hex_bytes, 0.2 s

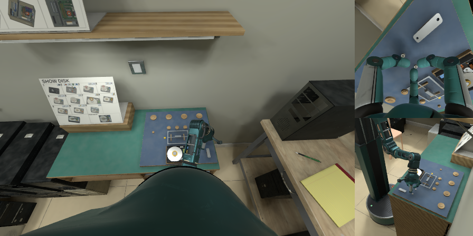R 160 763 357, -2 100 -1, -94 -2 -35, 17, tips 0 -18 136, 14 8 136, -13 8 136. Base. Head 7 54. Camera 1673, 0 81 59, 100 0 0

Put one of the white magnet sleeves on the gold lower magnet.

7C372881D819801865E9880080E7FB7F77FC7FF8058017FC800800800800800
